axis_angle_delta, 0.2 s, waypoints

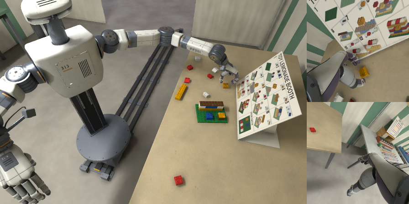R 540 -315 273, 0 0 -100, 100 0 0, 96, tips 15 -12 123, 21 106 124, 4 106 125, -13 107 122, -28 104 102. L 559 709 48, 0 0 -100, -68 -73 0, 52, tips 15 -13 124, 24 -80 125, 6 -80 125, -10 -40 66, -22 -39 60. Base. Camera 922 -151 838, -52 40 -76, 64 77 -3

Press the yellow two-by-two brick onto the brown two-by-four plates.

right position: 0.0 0.0 0.0
left position: 0.0 0.0 -0.4; rotation: 0.97 -0.11 -0.24 0.1; gripper: 5.1; thumb: 0.0 -0.1 0.0; index: 0.0 0.0 0.0; middle: 0.0 0.1 0.0; ring: 0.0 0.0 0.0; little: 0.0 0.0 0.0
base: 0.0 0.0 0.0
